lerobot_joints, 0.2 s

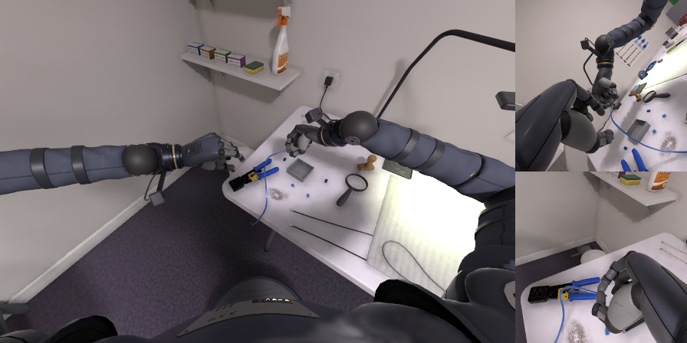R joints 63 61 -65 123 60 -56 72, 511 -143 921, -1 50 -87, 100 2 0, 0, tips 18 38 107, 19 51 108, 7 45 65, -10 42 57, -22 41 52. L joints 101 55 -120 122 37 15 35, 445 23 959, 25 -64 -73, -3 74 -67, 14, tips 15 -27 125, 15 -67 125, 6 -43 75, -10 -40 66, -22 -39 60. Torso joints 614. Base. Head -6 52. Camera 125 -8 1319, 62 -6 -78, -10 -100 0
{"right_j1.pos": 63.2, "right_j2.pos": 61.1, "right_j3.pos": -64.5, "right_j4.pos": 122.9, "right_j5.pos": 60.0, "right_j6.pos": -56.2, "right_j7.pos": 72.2, "right_grip.pos": 0, "right_thumb_x.pos": 17.7, "right_thumb_y.pos": 37.8, "right_thumb_z.pos": 106.7, "right_index_x.pos": 19.2, "right_index_y.pos": 50.9, "right_index_z.pos": 107.7, "right_middle_x.pos": 6.5, "right_middle_y.pos": 44.7, "right_middle_z.pos": 64.5, "right_ring_x.pos": -10.2, "right_ring_y.pos": 42.4, "right_ring_z.pos": 57.4, "right_little_x.pos": -21.8, "right_little_y.pos": 41.3, "right_little_z.pos": 51.8, "left_j1.pos": 101.4, "left_j2.pos": 54.8, "left_j3.pos": -119.8, "left_j4.pos": 121.6, "left_j5.pos": 36.9, "left_j6.pos": 15.2, "left_j7.pos": 35.2, "left_grip.pos": 14, "left_thumb_x.pos": 14.9, "left_thumb_y.pos": -26.5, "left_thumb_z.pos": 124.8, "left_index_x.pos": 15.1, "left_index_y.pos": -67.1, "left_index_z.pos": 125.0, "left_middle_x.pos": 6.4, "left_middle_y.pos": -43.1, "left_middle_z.pos": 74.6, "left_ring_x.pos": -9.8, "left_ring_y.pos": -40.4, "left_ring_z.pos": 65.7, "left_little_x.pos": -21.6, "left_little_y.pos": -39.2, "left_little_z.pos": 59.7, "t1.pos": 614.0, "forward.pos": 0.0, "left.pos": 0.0, "turn_left.pos": 0.0, "pan.pos": -5.6, "tilt.pos": 51.7}

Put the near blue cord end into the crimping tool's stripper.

{"right_j1.pos": 63.2, "right_j2.pos": 61.2, "right_j3.pos": -64.5, "right_j4.pos": 122.8, "right_j5.pos": 60.1, "right_j6.pos": -56.2, "right_j7.pos": 72.2, "right_grip.pos": 0, "right_thumb_x.pos": 18.5, "right_thumb_y.pos": 42.0, "right_thumb_z.pos": 104.2, "right_index_x.pos": 20.1, "right_index_y.pos": 46.6, "right_index_z.pos": 105.0, "right_middle_x.pos": 6.5, "right_middle_y.pos": 44.9, "right_middle_z.pos": 64.7, "right_ring_x.pos": -10.5, "right_ring_y.pos": 41.8, "right_ring_z.pos": 57.2, "right_little_x.pos": -21.4, "right_little_y.pos": 41.3, "right_little_z.pos": 51.6, "left_j1.pos": 98.5, "left_j2.pos": 55.0, "left_j3.pos": -114.2, "left_j4.pos": 122.5, "left_j5.pos": 43.5, "left_j6.pos": 9.0, "left_j7.pos": 37.7, "left_grip.pos": 14, "left_thumb_x.pos": 14.4, "left_thumb_y.pos": -26.4, "left_thumb_z.pos": 124.3, "left_index_x.pos": 14.9, "left_index_y.pos": -67.3, "left_index_z.pos": 125.0, "left_middle_x.pos": 6.3, "left_middle_y.pos": -43.1, "left_middle_z.pos": 74.7, "left_ring_x.pos": -9.9, "left_ring_y.pos": -40.4, "left_ring_z.pos": 65.8, "left_little_x.pos": -21.4, "left_little_y.pos": -39.2, "left_little_z.pos": 59.7, "t1.pos": 614.0, "forward.pos": 0.0, "left.pos": 0.0, "turn_left.pos": 0.0, "pan.pos": -5.6, "tilt.pos": 51.7}
